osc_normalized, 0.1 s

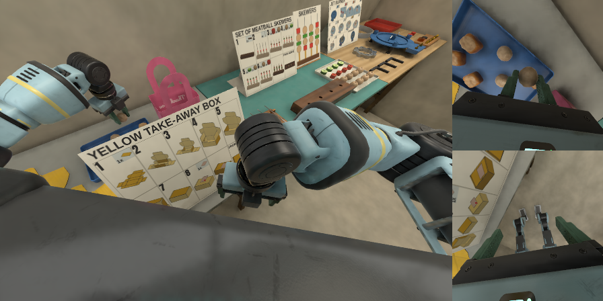R 291 -21 160, 0 0 -100, 0 -100 0, 110. L 548 501 103, 8 18 -98, 97 -26 3, 37. Base. Camera 169 12 532, 55 9 -83, 16 -99 0

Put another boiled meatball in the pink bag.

[0.000, 0.000, 0.000, 0.000, 0.000, 0.000, -1.00, 0.004, -0.021, 0.032, 0.006, -0.024, -0.174, 0.39, 0.000, 0.000, 0.000]
